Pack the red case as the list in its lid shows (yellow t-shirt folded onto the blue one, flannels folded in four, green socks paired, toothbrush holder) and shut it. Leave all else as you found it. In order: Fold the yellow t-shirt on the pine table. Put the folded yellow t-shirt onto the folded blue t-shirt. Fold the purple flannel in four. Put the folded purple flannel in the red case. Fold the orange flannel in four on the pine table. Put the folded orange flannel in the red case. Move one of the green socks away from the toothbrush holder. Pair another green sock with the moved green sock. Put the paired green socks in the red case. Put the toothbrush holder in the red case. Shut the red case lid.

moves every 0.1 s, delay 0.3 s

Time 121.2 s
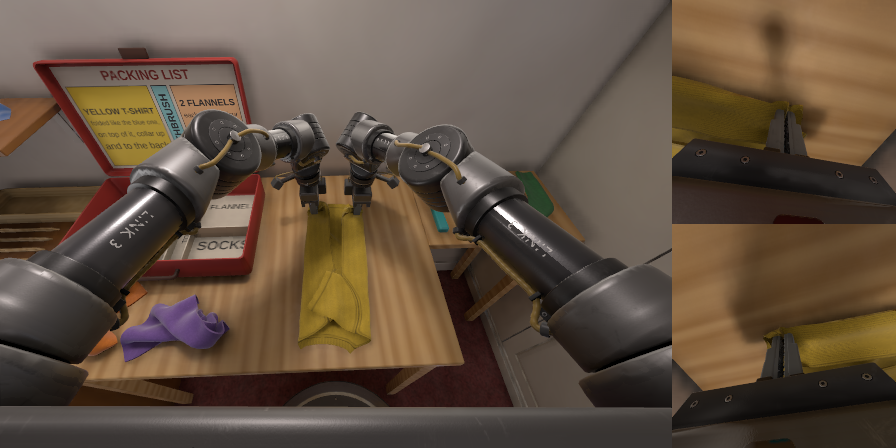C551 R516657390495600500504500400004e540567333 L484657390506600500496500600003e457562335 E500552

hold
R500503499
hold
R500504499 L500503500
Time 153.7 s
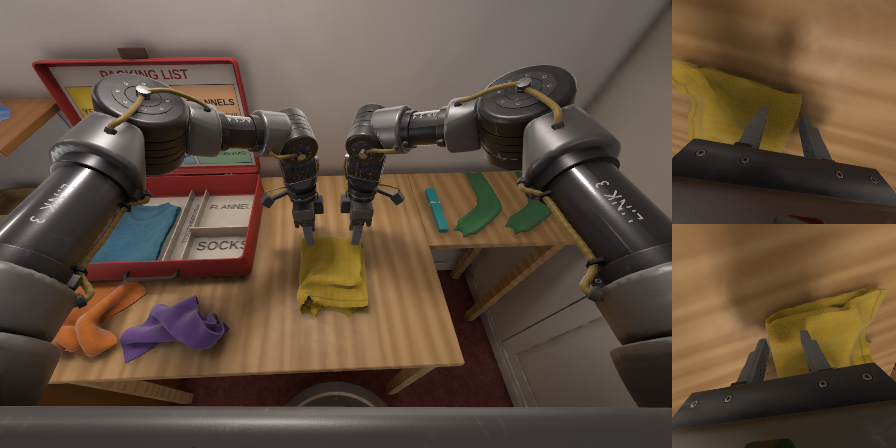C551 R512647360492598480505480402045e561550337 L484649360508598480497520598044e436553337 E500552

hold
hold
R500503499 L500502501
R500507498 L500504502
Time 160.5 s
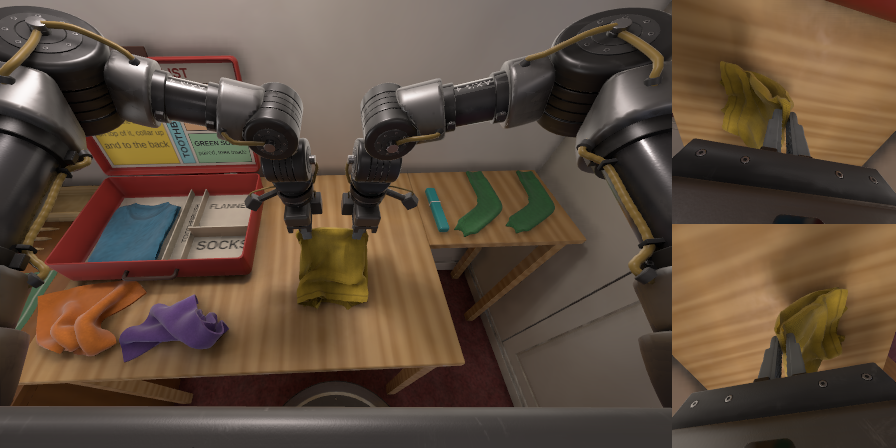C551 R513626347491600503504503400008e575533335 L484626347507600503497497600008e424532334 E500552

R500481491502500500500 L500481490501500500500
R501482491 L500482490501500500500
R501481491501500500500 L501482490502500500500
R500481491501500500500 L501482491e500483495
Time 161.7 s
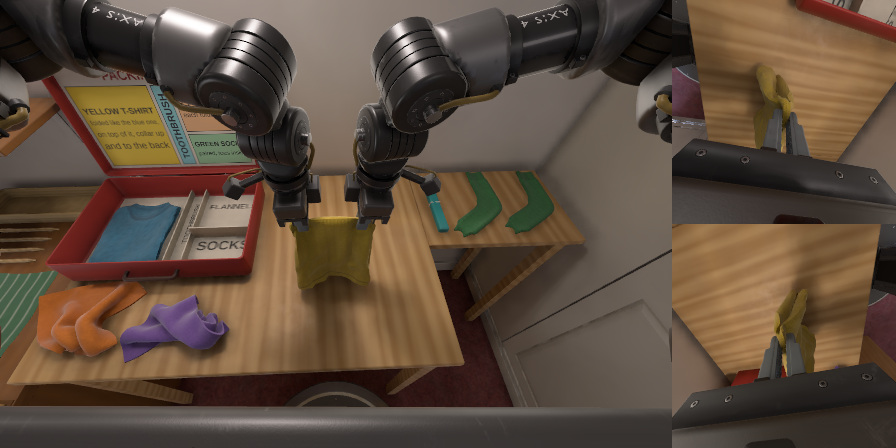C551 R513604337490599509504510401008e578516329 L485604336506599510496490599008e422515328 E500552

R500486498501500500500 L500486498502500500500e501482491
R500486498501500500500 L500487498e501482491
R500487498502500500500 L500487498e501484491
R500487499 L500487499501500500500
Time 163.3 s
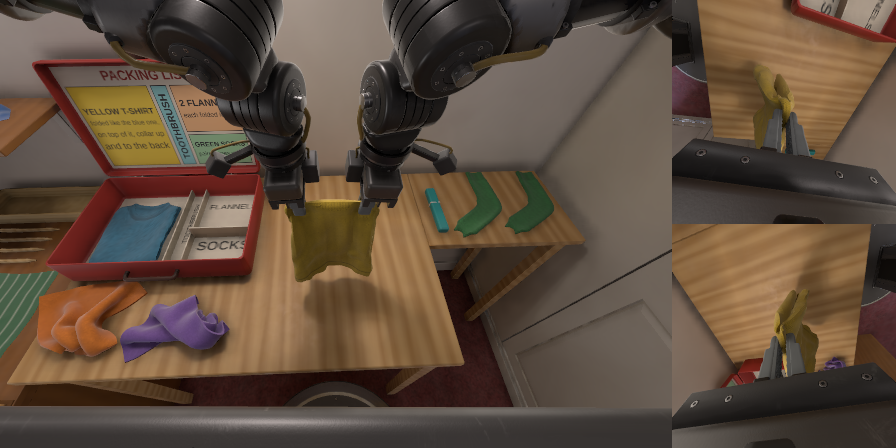C551 R513591336490599514503514401008e579507325 L485591335506599514496486599008e422503322 E500552

R500491500e499490499 L500492499e501491499
R500483500e499481499 L500483500e501482500
R500476499e499475499 L500476500e501476500
R500474499e500475499 L500474499e500476499
R500474500e500476499 L500474499e500476499
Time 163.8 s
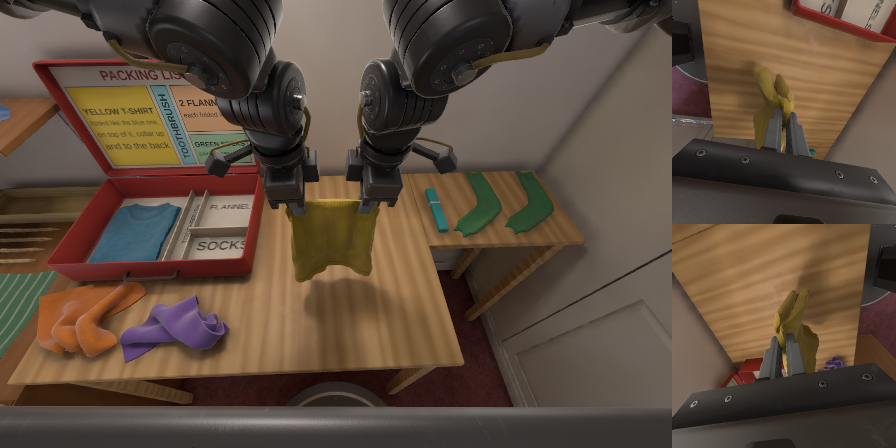C551 R513591336490599514503514401008e579505324 L485591334506599514496486599008e422501322 E500552

R500479500e500479501 L499479500e500479500
R500487500e499485502 L500487501e501485502
hold
L500500500
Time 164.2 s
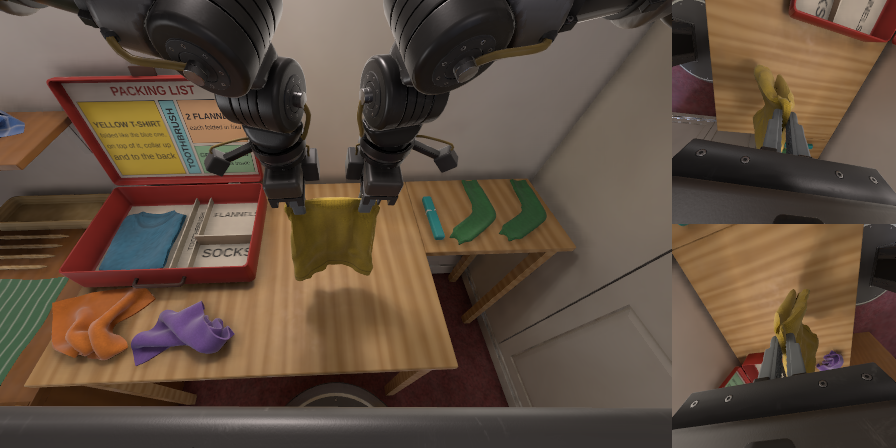C551 R513590336490599514503514401008e579505324 L485590334506599514496486599008e422501322 E500552

hold
hold
hold
B500500501
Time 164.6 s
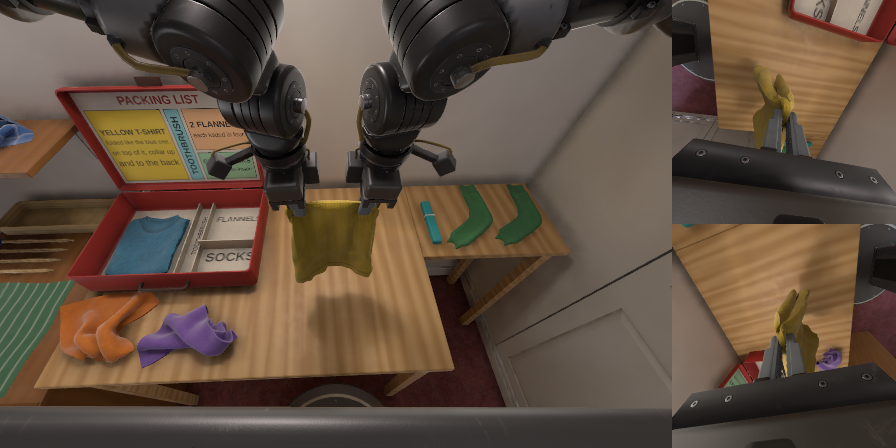C551 R513591335490599514504514401008e579507325 L485591334506599514496486599008e422503322 E500552

B500500506
B500500513
B500500521
B500500528
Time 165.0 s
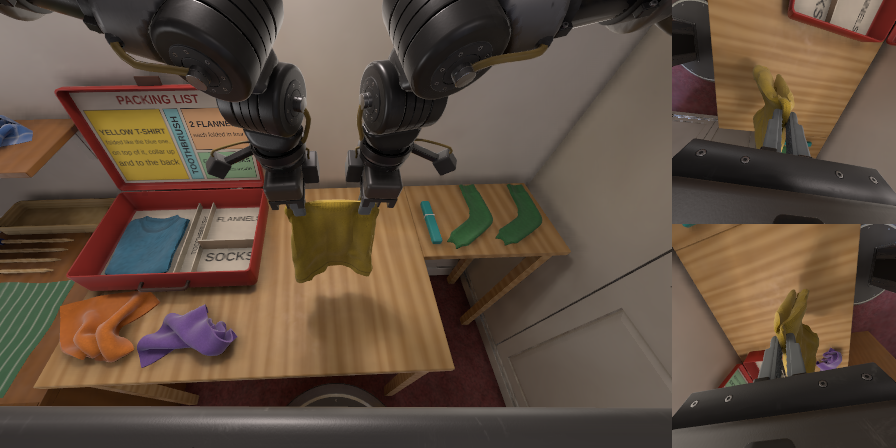C551 R513591336490599514503514401008e579507325 L485591335506599514496486599008e422503322 E500552

L498500499 B500500535
B500500541
B500500548
R499500500 B500500555
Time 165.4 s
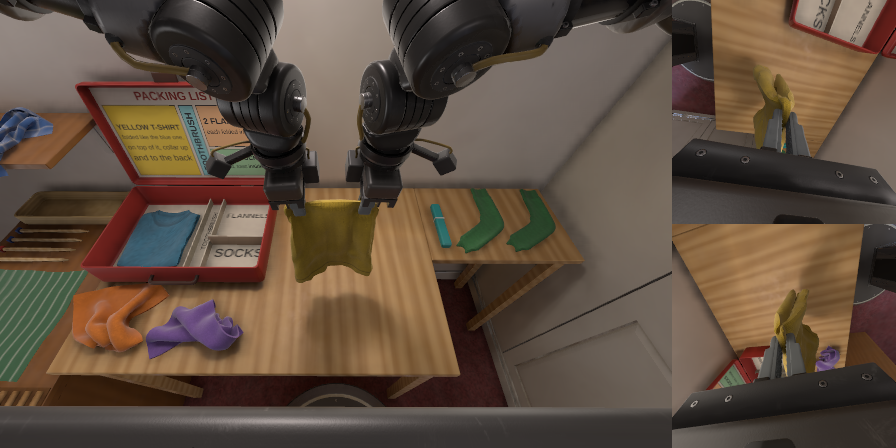C551 R513591336490599514503514401008e577507326 L485591335506599514496486599008e421503321 E500552

L499499500 B500500560
B500500566
R499499499 L499499500500499500500 B500500570
L499500499 B500500574
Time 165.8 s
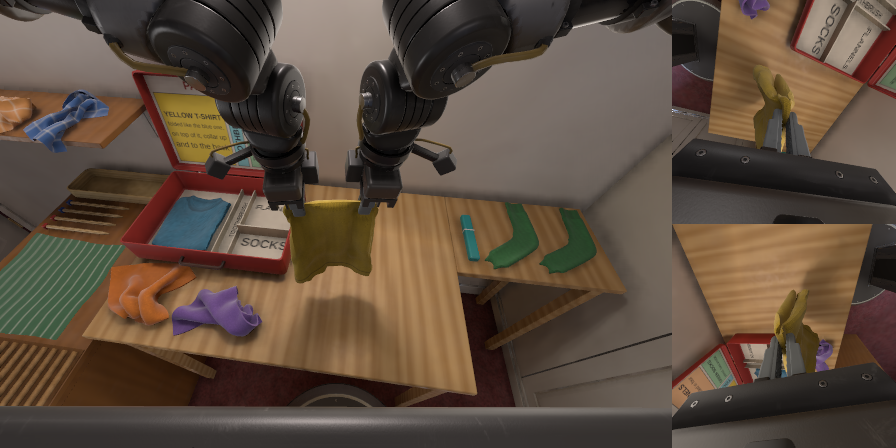C551 R513591336490599514503514401008e576507326 L485591334506599514496486599008e419503320 E500552

B500500578
B500500581
B500500583
B500500585
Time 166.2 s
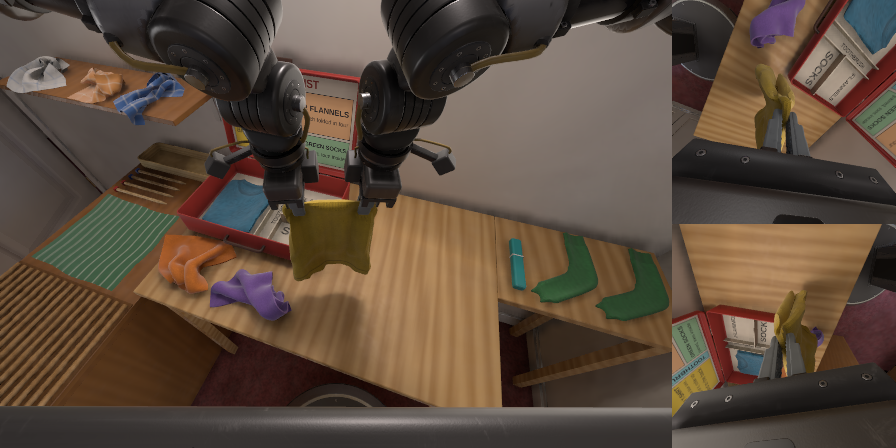C551 R513591335490599514503514401008e575507327 L484591334506599514495486599008e419503320 E500552

B500500587
B500500587
B500500588
B500500588
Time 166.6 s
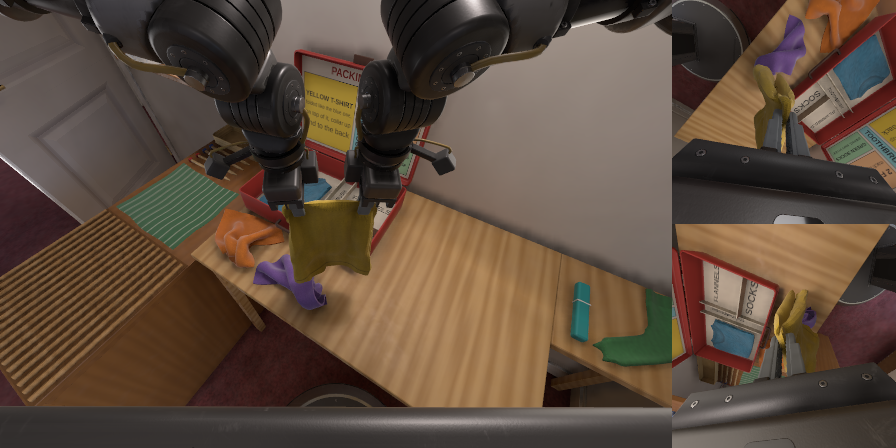C551 R513591335490599514503514401008e575507327 L484591334506599514495486599008e419503319 E500552

B500500586
B500500584
B500500581
B500500578
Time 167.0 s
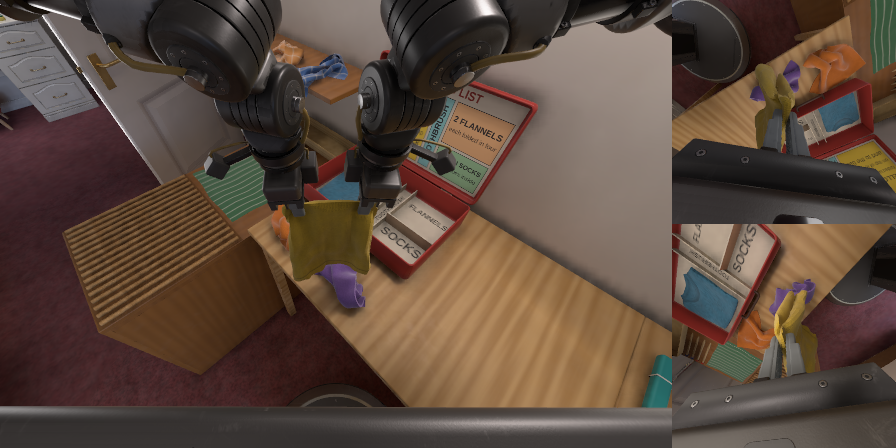C551 R513591335490599514503514401008e575507327 L484591334506599514495486599008e419503319 E500552

B500500575
B500500570
B500500567
B500500561
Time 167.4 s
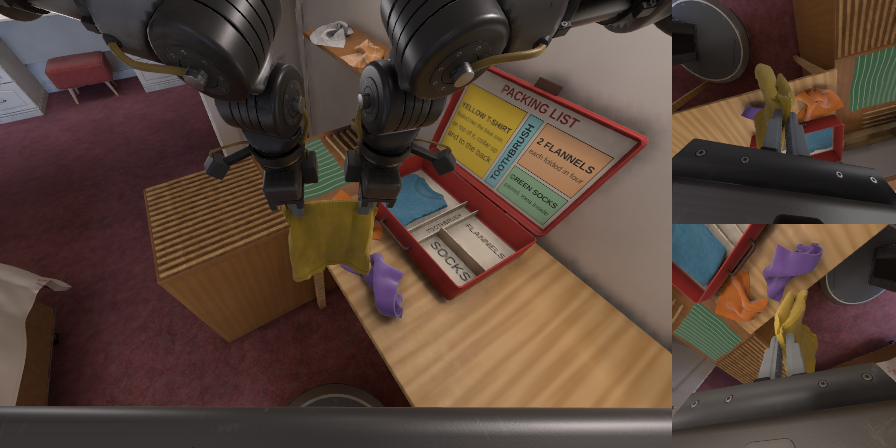C551 R513591335490599514503514401008e576507327 L484591334506599514495486599008e419503320 E500552

B500500555
L501499500 B500500548
B500500541
B500500535
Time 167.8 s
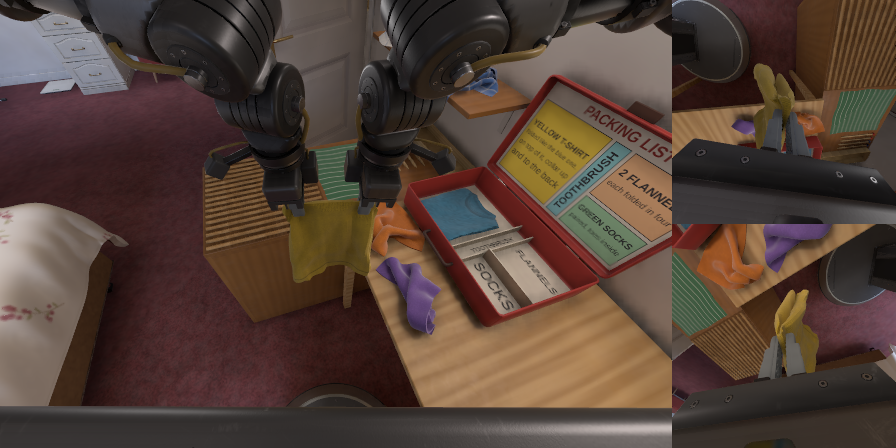C551 R513591335490599514503514401008e577507326 L485591334506599514495486599008e420503320 E500552

R502500500 B500500529
B500500522
L501500500 B500500514
hold
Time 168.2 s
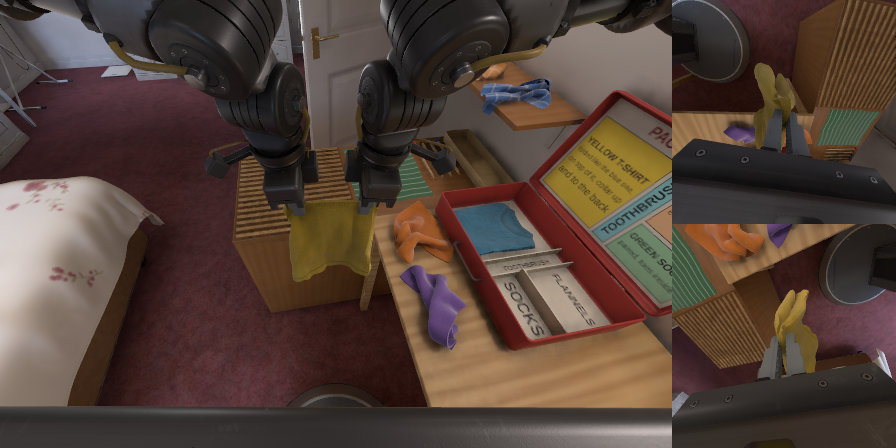C551 R513591335490599514503514401008e578507325 L485591334506599514495486599008e421503321 E500552

B504500501
B513500500
B525500500
B537500499
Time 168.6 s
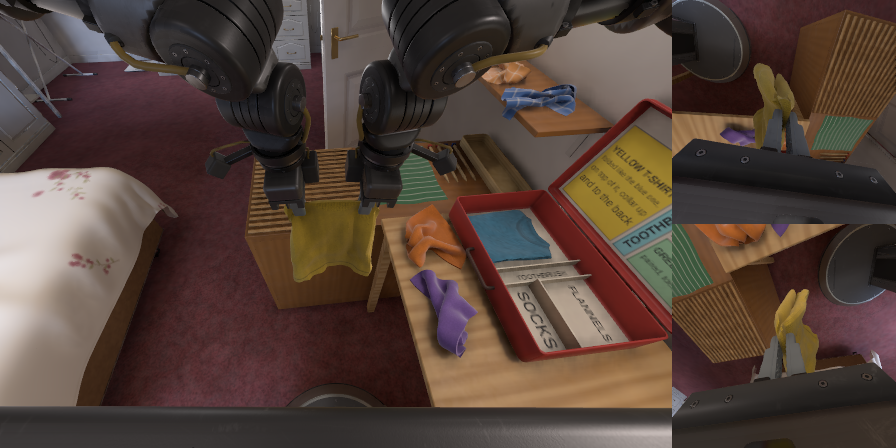C551 R513591336490599514503514401008e579507325 L485591335506599514495486599008e422503323 E500552

B548500499
B556500499
B562500500
B566500500
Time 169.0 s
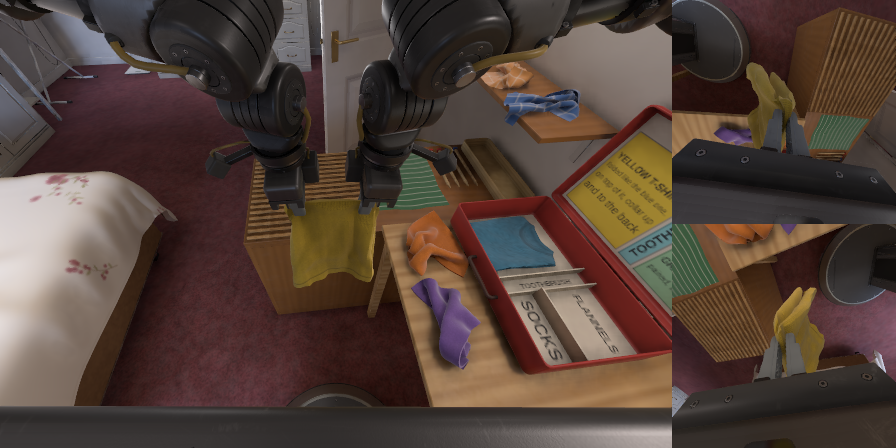C551 R513591336490598514503515401008e579507328 L485591335506599514495486599008e422503326 E500552

B569500500
R500500500 L500500500 B569500499
B566500500
B562500500
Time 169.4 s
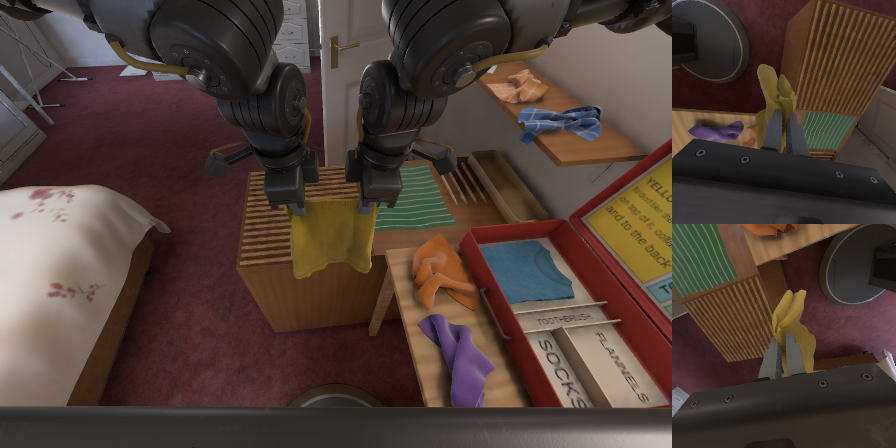C551 R513591336490599514503514401008e579507329 L485591335506599514495486599008e422503326 E500552

B557500500
B549500500
B539500500
B529500500
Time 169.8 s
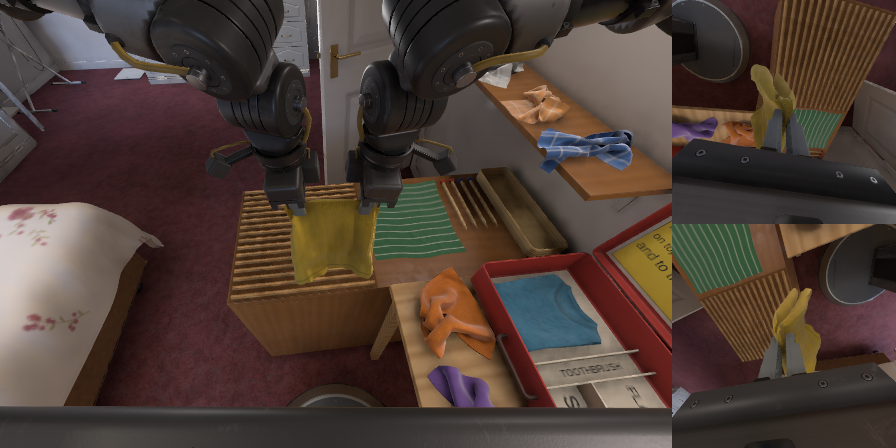C551 R513591335490599514503514401008e579507327 L485591334506599514495486599008e422503324 E500552

B517500500
B506500499
B500500494
B499500486
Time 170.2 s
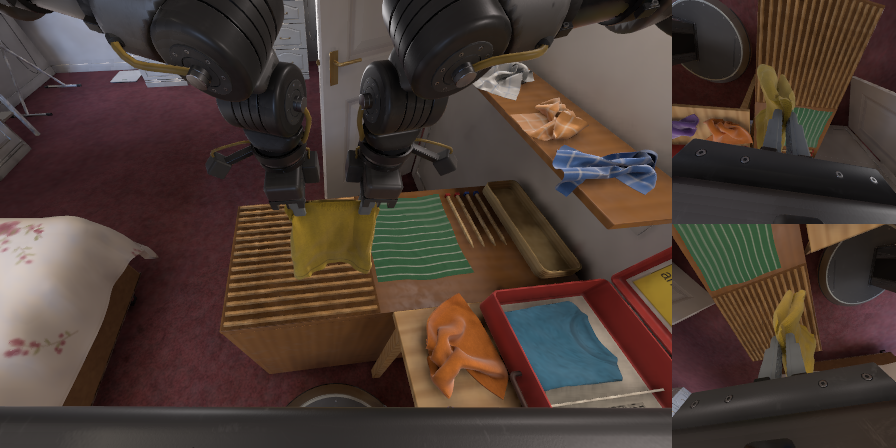C551 R513591335490599514503514401008e579507324 L485591334506599514495487599008e422503322 E500552

B500500476
R502501502 B500500468
L502501502500501500500 B500500459
B500500452
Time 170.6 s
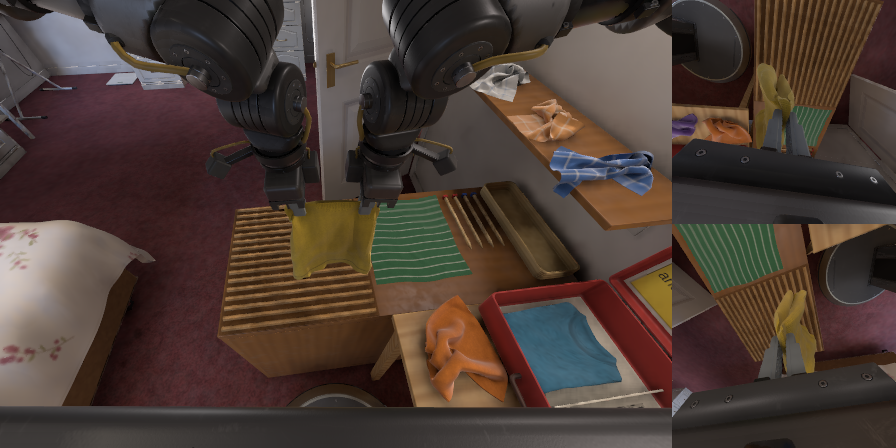C551 R513591336490599514503515401008e580507325 L485591335506599514495486599008e424503324 E500552

B500500444
R501499498 B500500438
B500500433
L501500501 B500500427
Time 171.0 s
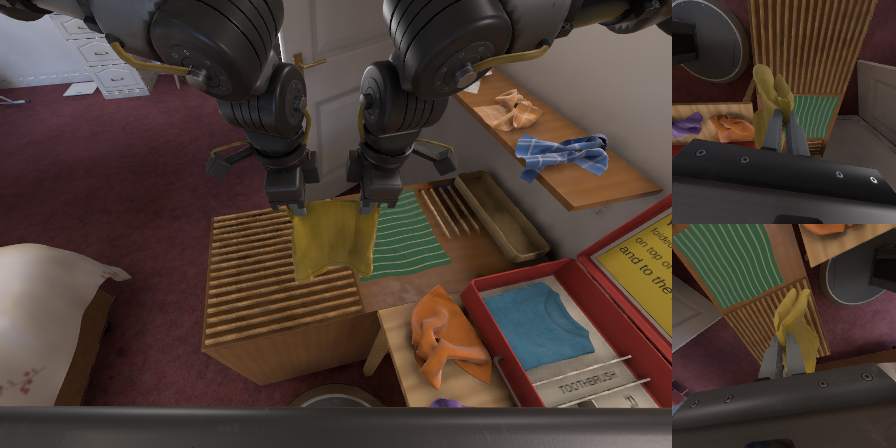C551 R513591335490599514503514401008e581507323 L485591334507599514496486599008e425503324 E500552

B500500423
R501499499 B500500419
R501499499 B500500417
B500500414
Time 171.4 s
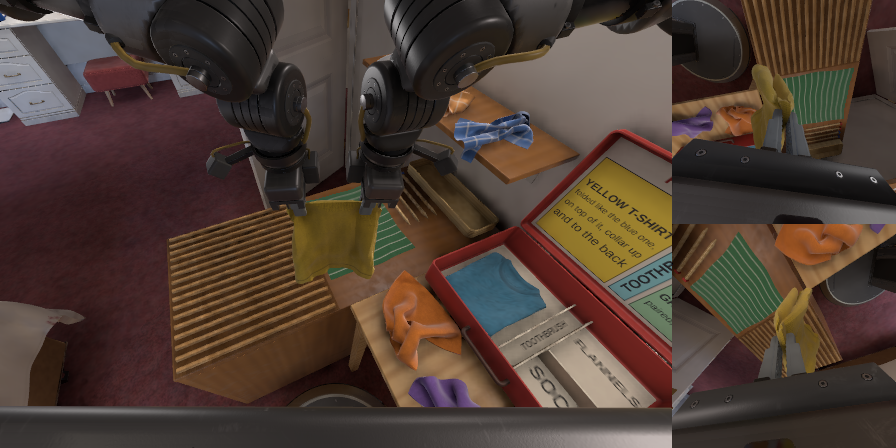C551 R513591335490599514504514401008e582507322 L485591335507599514496486599007e425503324 E500552

B500500414
B500500414
B500500415
R500499499500501500500 B500500417
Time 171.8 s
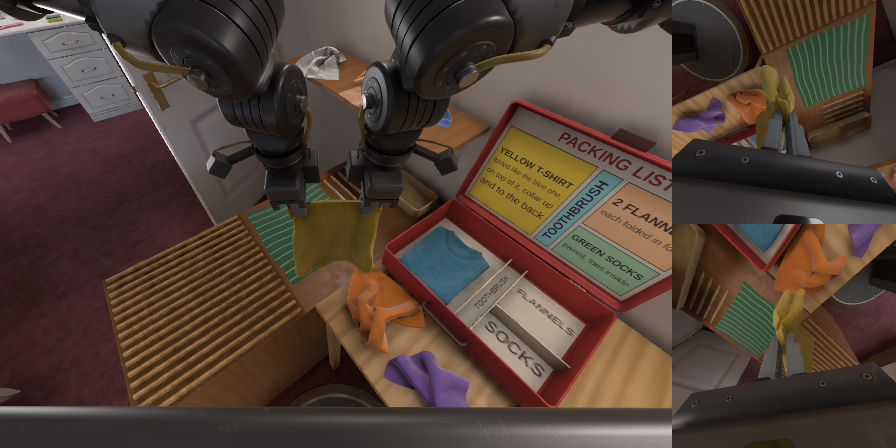C551 R514591335490599514504514401008e582507322 L485591335507599514496486599007e426503325 E500552

B500500420
B500500423
B500500428
B500500434
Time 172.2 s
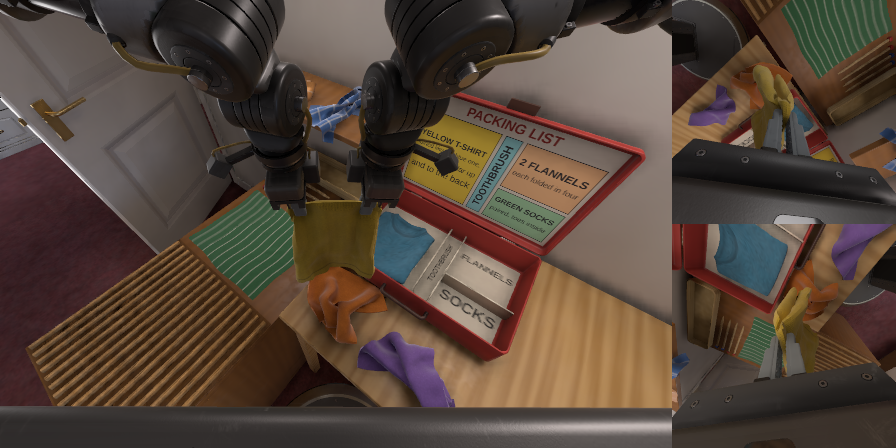C551 R514591335490599514503514401008e582507322 L485591335506599514496486599007e425503324 E500552

B500500440
B500500447
R499500500 B500500453
B500500461
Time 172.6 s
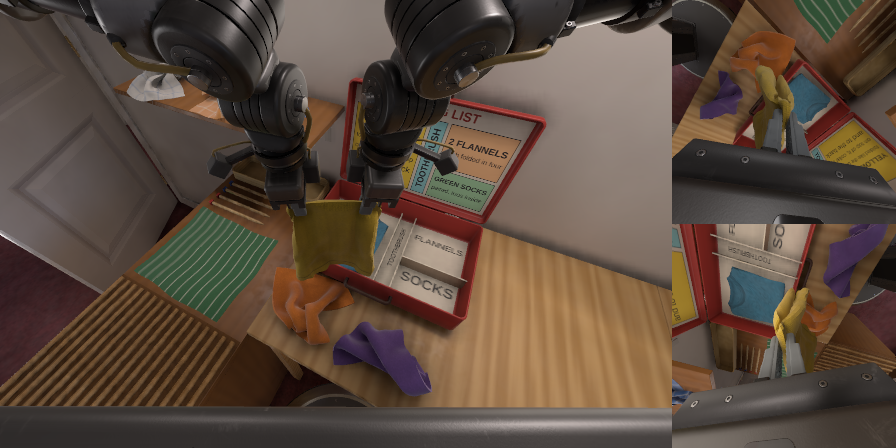C551 R513591335490599514503514401008e581507323 L485591335506599514496486599007e424503324 E500552

B500500470
B500500479
R498500499 L498500499 B500500487
hold
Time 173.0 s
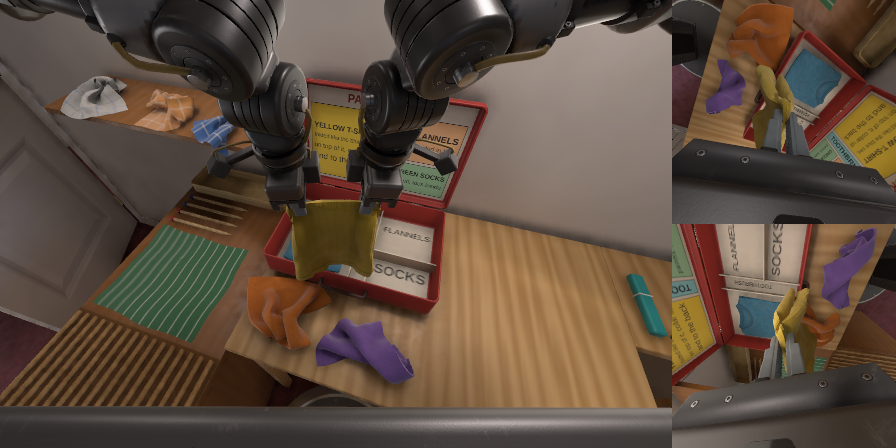C551 R513591336490599514503514401008e580507324 L485591335506599514496486599007e423503323 E500552

hold
L499499500
hold
hold
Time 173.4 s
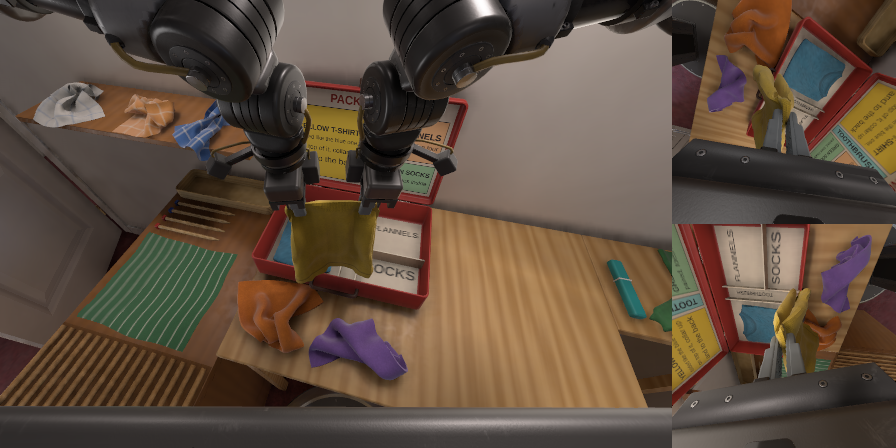C551 R513591335490599514503514401008e579507325 L485591334506599514496486599007e422503322 E500552

hold
hold
hold
hold
